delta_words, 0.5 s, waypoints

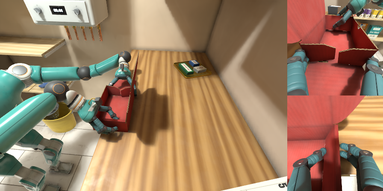R -116 455 332, 71 70 -5, -6 -1 -100, 34, tips 0 -31 146, 12 21 146, -12 20 147. L -112 462 541, -2 41 -91, -100 0 3, 126, tips 0 86 140, 12 -74 146, -12 -74 146. Base. Camera 492, 1 66 75, 100 -1 0

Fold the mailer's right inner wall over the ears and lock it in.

R right 1 down 2 near 4 tipaway 0 close 8t500500499i500493500m500491500 L left 1 down 4 tipaway 0t500460513i500544507m500536506 B500500500
